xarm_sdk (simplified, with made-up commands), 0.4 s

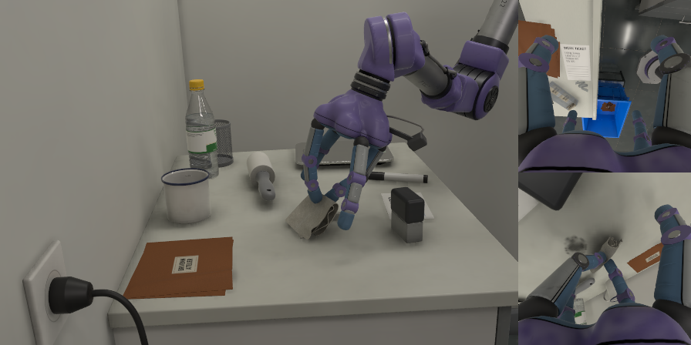R 645 -407 61, 32 -27 -91, 69 -59 42, 0, tips 0 -9 180, 115 0 177, 0 11 180, -116 0 177. L 737 258 187, 0 0 -100, 0 -100 0, 195, tips 0 110 179, 110 0 179, 0 -110 179, -110 0 179. Camera 1394 99 408, -72 -62 -32, -64 77 -6
right.set_servo_cartesian([645.1, -407.2, 60.7, 155.5, -0.3, 49.5])
right.set_gripper_position(0)
right.move_thumb(0.0, -9.0, 180.0)
right.move_index(115.1, 0.0, 177.1)
right.move_middle(0.4, 10.7, 180.0)
right.move_ring(-115.8, 0.0, 176.5)
left.set_servo_cartesian([736.6, 258.1, 187.1, 179.9, -0.1, 0.0])
left.set_gripper_position(850)
left.move_thumb(0.0, 109.8, 178.8)
left.move_index(109.9, 0.0, 178.8)
left.move_middle(0.0, -109.9, 178.8)
left.move_ring(-109.9, 0.0, 178.8)

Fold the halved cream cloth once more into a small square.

right.set_servo_cartesian([618.8, -385.6, 42.0, 158.4, 0.1, 49.6])
right.move_thumb(0.0, 3.6, 171.9)
right.move_index(115.8, 0.0, 177.2)
right.move_middle(0.0, -7.6, 168.9)
right.move_ring(-115.9, 0.0, 176.5)
left.set_servo_cartesian([736.7, 257.9, 187.0, 180.0, -0.1, 0.0])
